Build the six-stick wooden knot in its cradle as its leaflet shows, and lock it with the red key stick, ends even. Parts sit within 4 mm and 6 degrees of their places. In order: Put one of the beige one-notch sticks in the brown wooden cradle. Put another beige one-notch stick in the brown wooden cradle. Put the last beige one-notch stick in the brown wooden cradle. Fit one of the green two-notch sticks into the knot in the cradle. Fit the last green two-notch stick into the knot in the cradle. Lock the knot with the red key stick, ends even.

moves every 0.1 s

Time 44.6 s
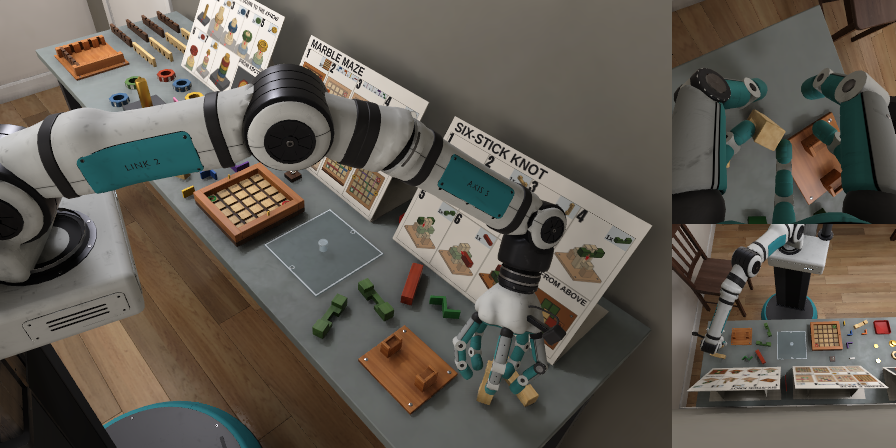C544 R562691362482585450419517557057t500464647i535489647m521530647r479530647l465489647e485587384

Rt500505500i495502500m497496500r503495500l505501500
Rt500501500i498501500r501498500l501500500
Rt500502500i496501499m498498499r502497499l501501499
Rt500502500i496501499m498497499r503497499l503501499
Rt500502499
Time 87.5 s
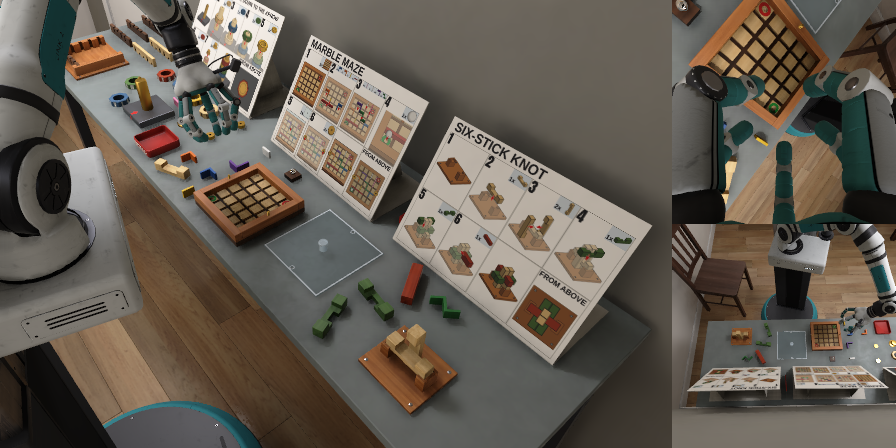C544 R429670504532585458416505446065t500459647i539487647m524533646r476533647l461487647e404556448

R451498522502491498500
R451500521503491498500
R450499519503491498500
R449499517503492498500
R451499516504492498500
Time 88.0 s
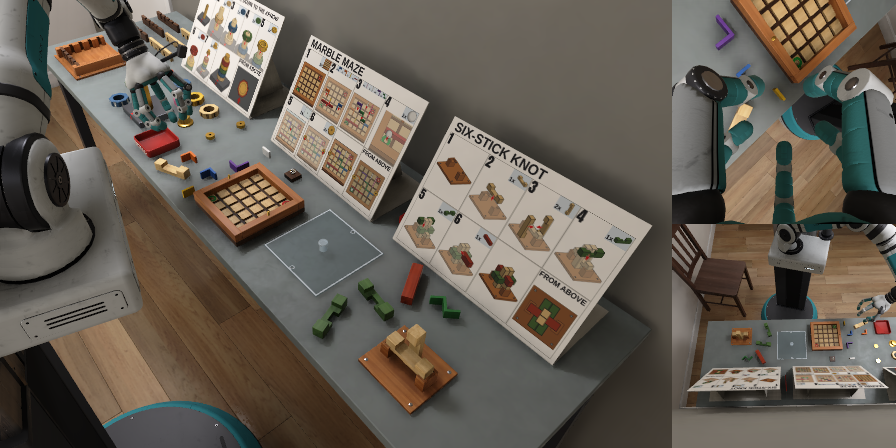C544 R402670516543585468427512433065t500459647i539487647m524533646r476533647l461487647e388561451

R457499512503493498500
R465499509503495499500
R475499506502496500500
R484499502501497500500
R492499500
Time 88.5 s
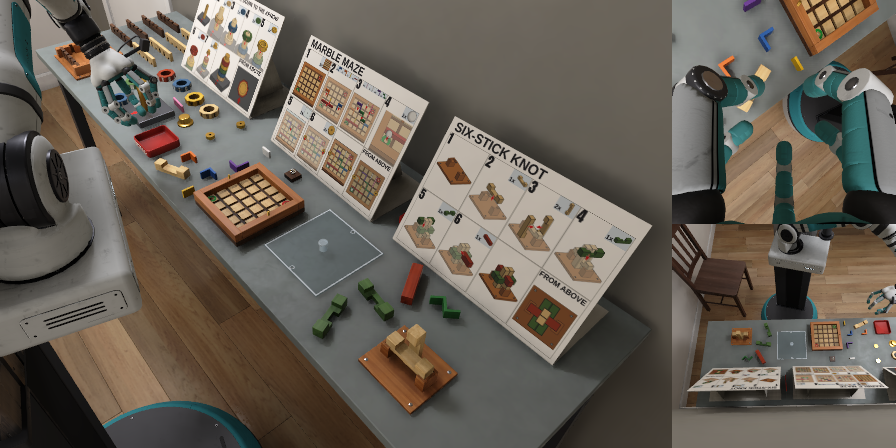C544 R384670521548585476434516427065t500459647i539487647m524533646r476533647l461487647e378564451

hold
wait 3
R501499499
R502499498
hold
hold
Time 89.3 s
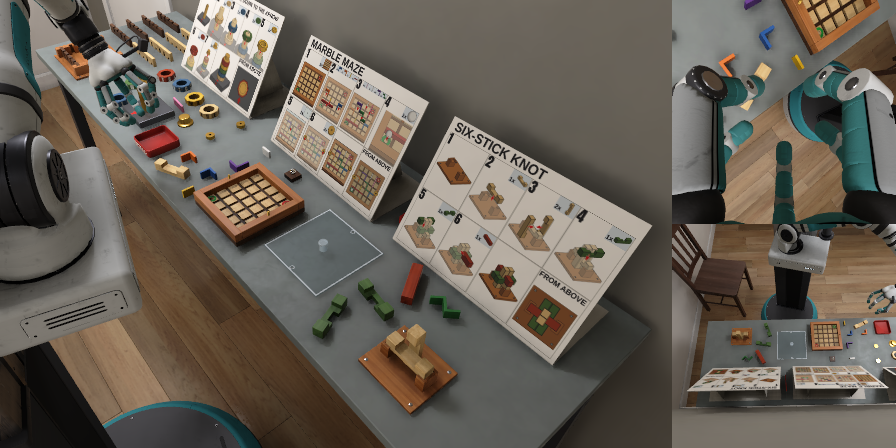C544 R384670521547585476434516427065t500459647i539487647m524533646r476533647l461487647e378564451

hold
R503502501501500500500
R506505504
R508512505501500500500
R508519506
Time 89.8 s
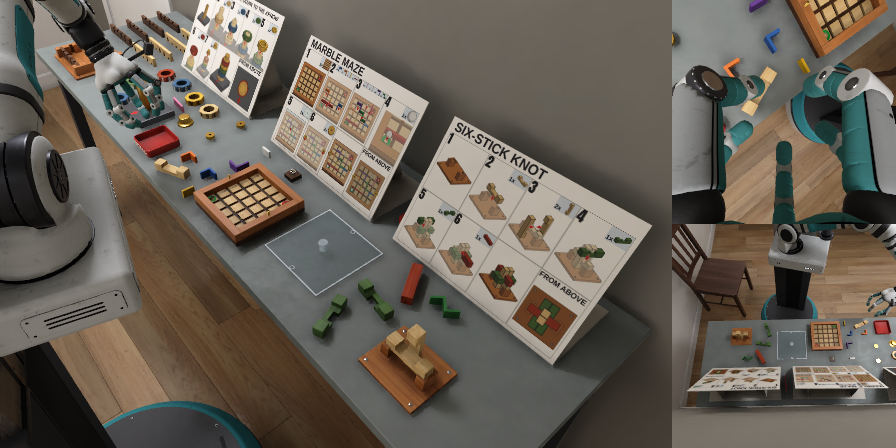C544 R387674523547585477434517427065t500459647i539487647m524533646r476533647l461487647e379566452

R508527507501500500500
R508532506
R507531503500500500500
R504527501
R502519500500500500500
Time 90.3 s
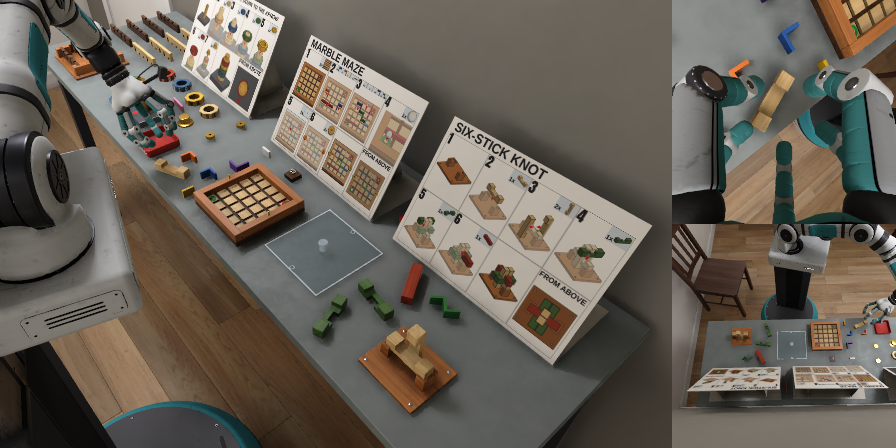C544 R390690526547585476434517427065t500459647i539487647m524533646r476533647l461487647e380578457

R501511499
R500505499
R500501499
hold
hold
R500503498
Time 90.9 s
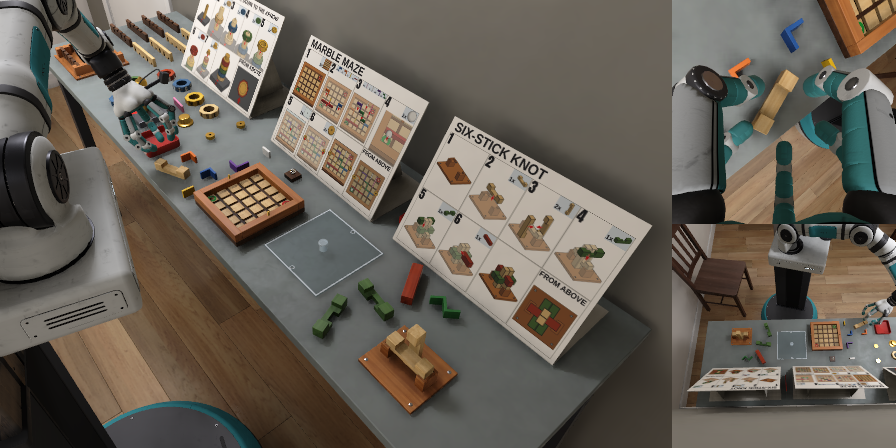C544 R390693526547585477434517427065t500459647i539487647m524533646r476533647l461487647e380581458

R500509497
R501516497
R501521497
R501521498500500500500
R500519498
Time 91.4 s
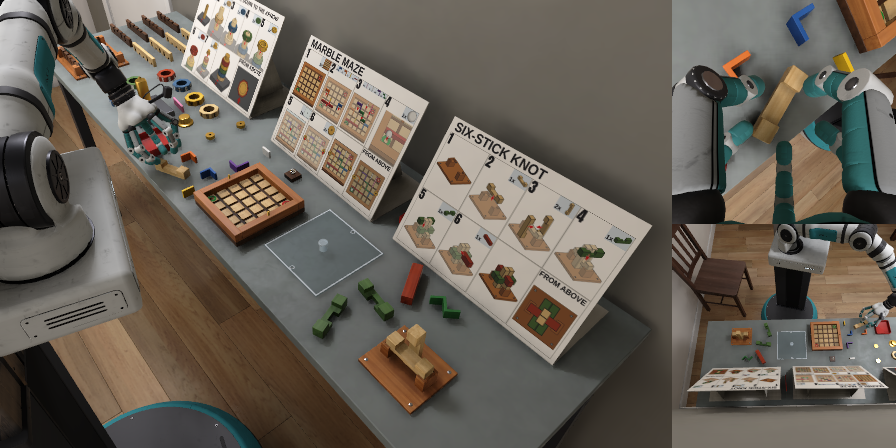C544 R390703525548585476434517427065t500459647i539487647m524533646r476533647l461487647e379587460

R500516498
R500513498
R501509498
R501505499
hold
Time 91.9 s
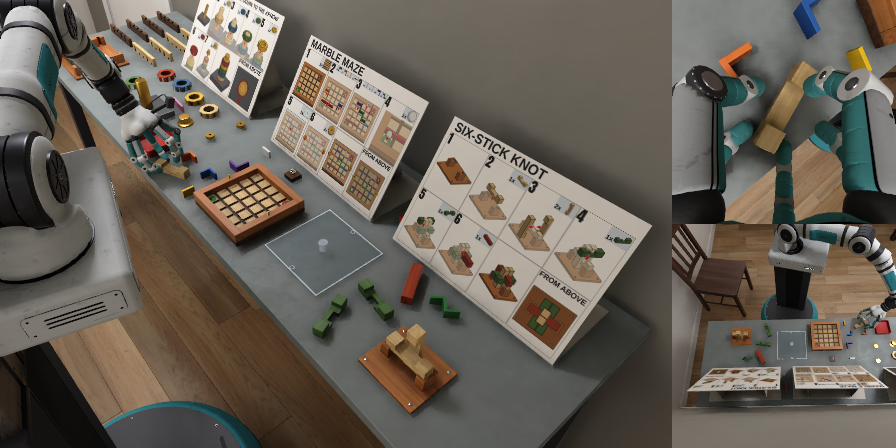C544 R390709525547585476434517427065t500459647i539487647m524533646r476533647l461487647e379592461

R500500499
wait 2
Rt500502500i498501500m499499500r501498500l502501500
Rt500505500i495502500m497496500r503496500l505502500
Rt500508500i492503500m495494500r503496500l508503500
Rt500505500i495502500m496495500r503496500l505502500
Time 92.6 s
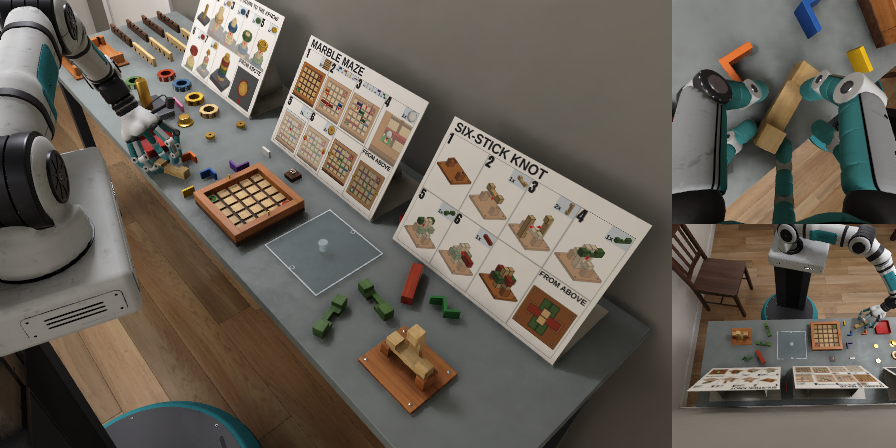C544 R390709525547585476434517427055t500465647i534489647m521529646r479529647l466489647e379592461

Rt500505500i495501500r503496500l505502500
Rt500504500i496501500m497496500r503496500l504501500
Rt500502499i496501499m498498499r502497499l504501499
Rt500501500i497501499m499498500
Rt500502500i496501499m499498500r502497499l504502499
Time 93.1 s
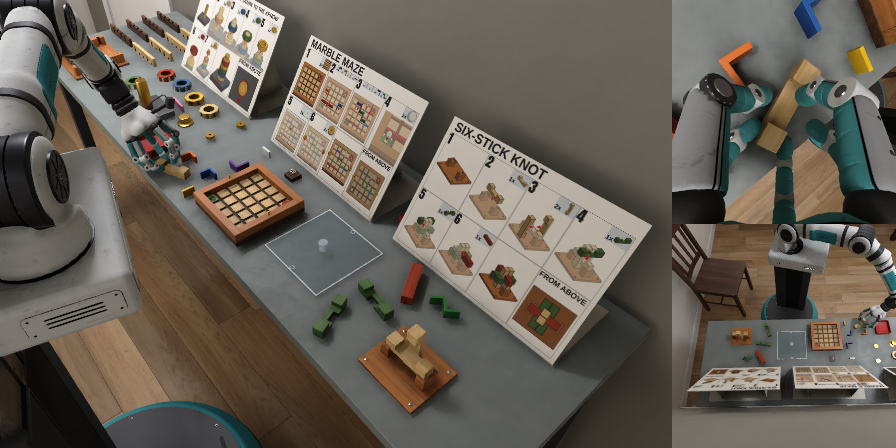C544 R390709525547585476434517427046t500469646i529491646m518525646r482526646l471490646e379592461

Rt500502500m499498500
hold
Rt500499500i502499500m500500501r499499500l499501500
Ri503499501
R500498499r499498500
R501495498
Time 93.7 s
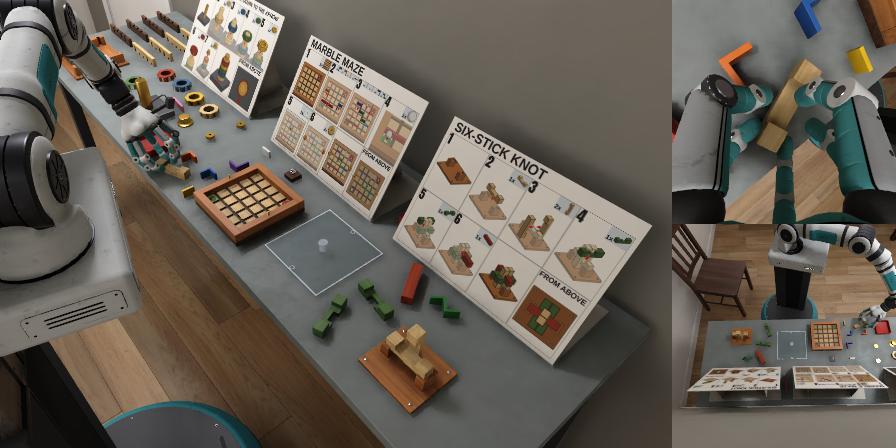C544 R390709525547585476434517427045t500469646i528491646m518524647r482526646l471490647e379592461

R502491498r499498500
R503484498
R504478497r500497500
R506474496l501502500
R508472495
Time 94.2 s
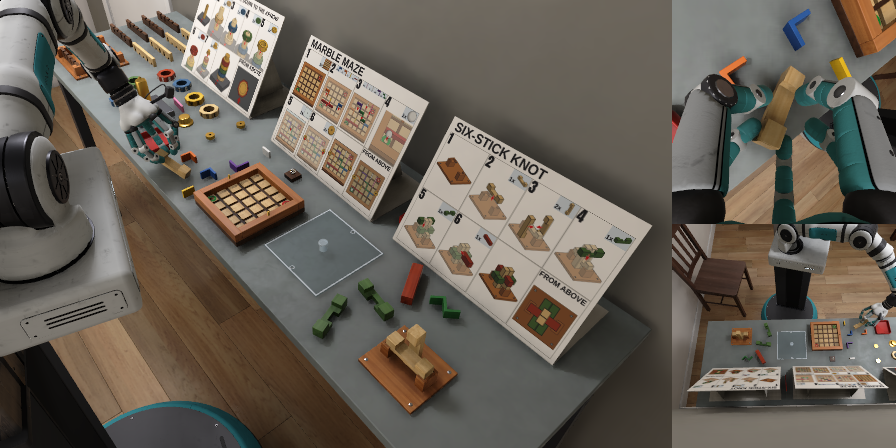C544 R392700524547585477434517427045t500469646i529490647m518524647r482525647l470490647e380584459

R509469494
R510468493
R511469493l502503499
R511472494499500500500
R509478495
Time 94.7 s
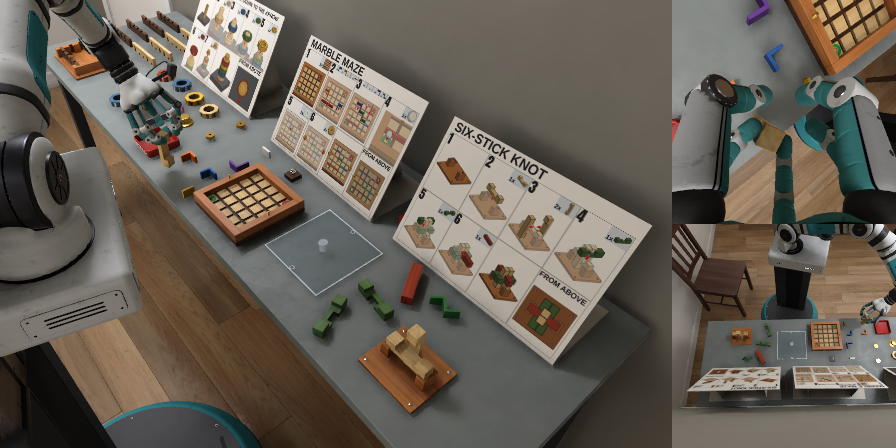C544 R398684521547585477434517427045t500469646i529490647m518524647r482525647l470490647e384569455

R505485496r500497499
R502493497
hold
R500499499
Rr500498499l502502499
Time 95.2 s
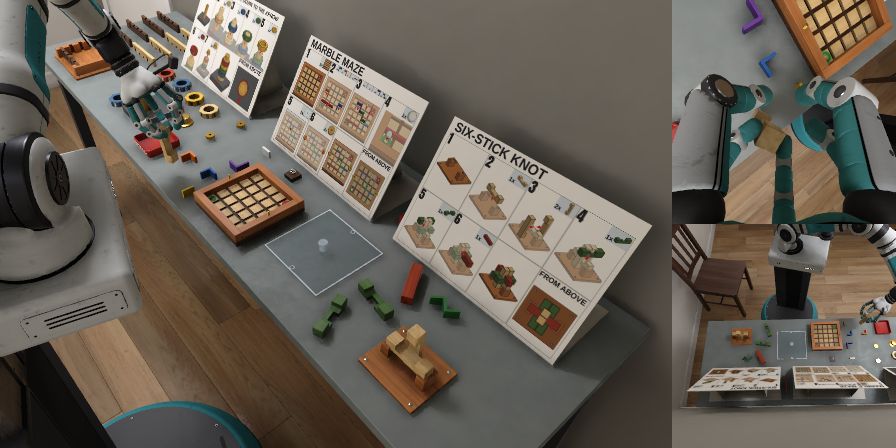C544 R399680520547585476434516427044t500469646i529490647m518524647r482524647l471491647e385566453

hold
hold
hold
hold
R501499498
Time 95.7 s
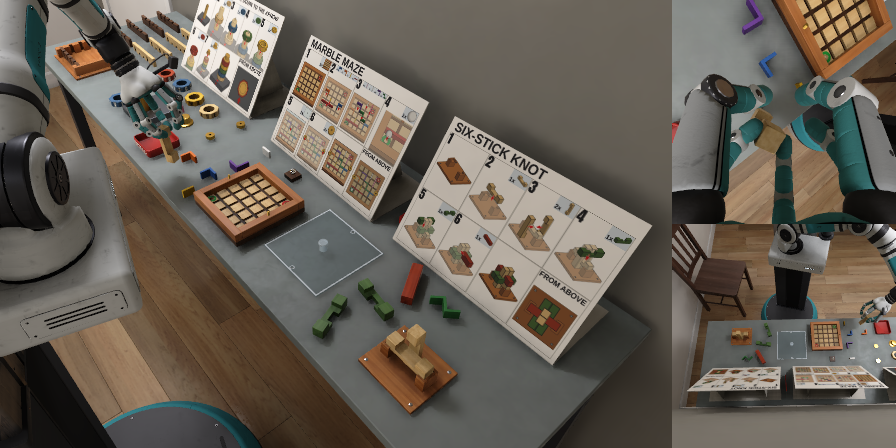C544 R399680520547585476434516427044t500469646i529490647m518524647r482524646l472491646e385567453

R505498495501503501500
R511496491501506502500
R519494485501511503500l501502500
R526492479501516504500
R533490473502521505500
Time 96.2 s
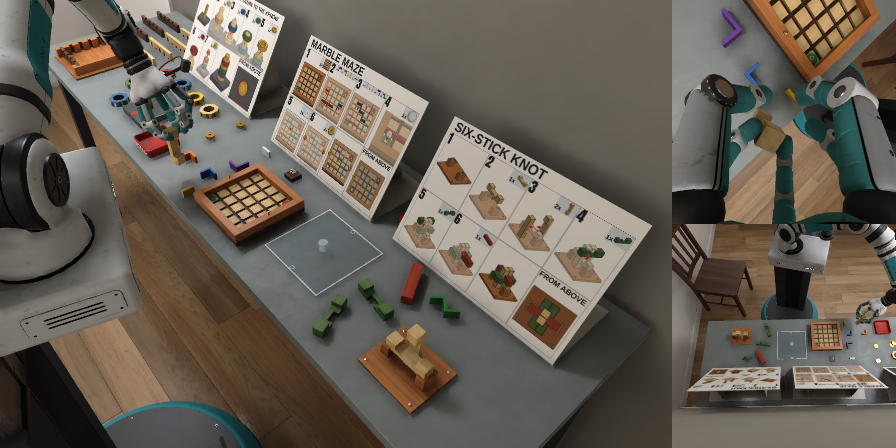C544 R407678514539587470422514439044t500469646i529490647m518524647r483525646l471490647e391561451

R538489467503525506500
R540489464504529506500
R539490464504531506500
R537490465503531506500
R535491466504531506500
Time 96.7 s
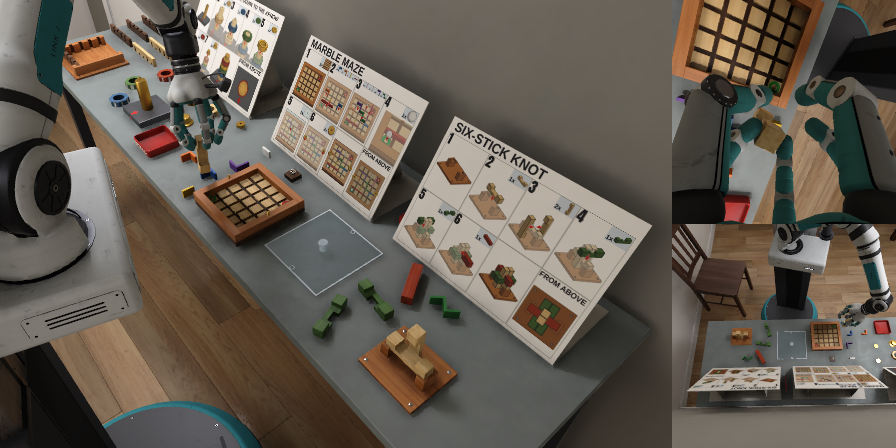C544 R427673496510592463401507489044t500469646i529490647m518524647r483525646l471490647e409548442

R533492466504532505500l502503499
R532492467503532504500r499497500
R530493468503532504500
R528494469503532504500
R527494470503532503500
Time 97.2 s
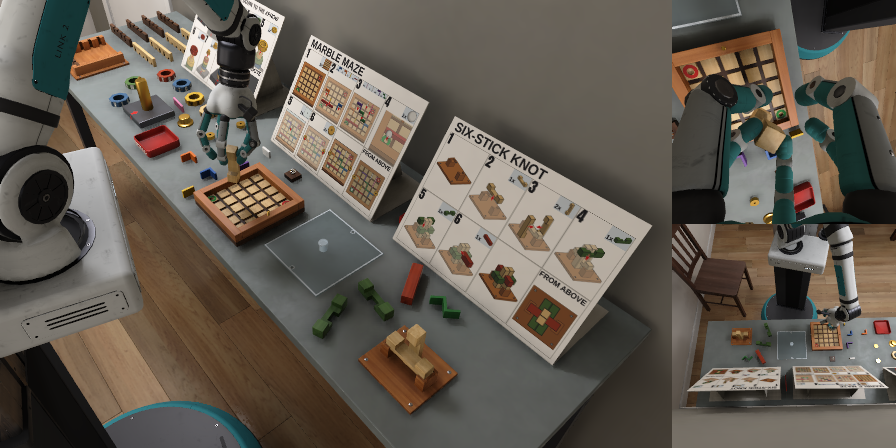C544 R444670479481594473413497549045t500469646i529490647m518524647r482525647l471490647e424540429

R527494470503532503500l501504499
R525495470502533503500
R524496471502533503500
R523496472502532503500r500496499
R523496472502532503500
